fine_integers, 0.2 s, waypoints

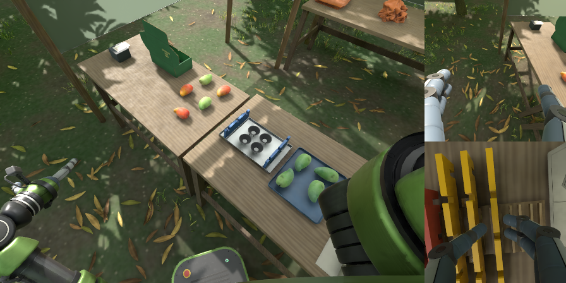R -48 -850 86, -22 -13 -97, -51 86 0, 24, tips 0 -21 145, 12 20 146, -12 20 146. L 471 383 396, 77 28 -57, 34 -94 0, 126, tips 0 75 145, 12 -74 147, -12 -74 147. Base. Head -16 57. Camera 98 -21 959, 53 -15 -84, -27 -96 0
-4796,-85008,8571,7669,-27879,966,2435,0,-2127,14524,1152,1999,14634,-1151,2037,14628,47088,38346,39565,-26108,-4562,-13580,12610,0,7518,14543,1152,-7408,14653,-1152,-7408,14653,0,0,0,-2733,9916

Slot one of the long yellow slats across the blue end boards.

-4684,-84932,6276,7669,-27882,969,2380,0,-2134,14520,1152,2009,14629,-1151,2047,14622,47085,38350,39567,-26118,-4569,-13575,12610,0,7520,14542,1151,-7410,14652,-1151,-7410,14652,-10,-14,7,-2637,9911
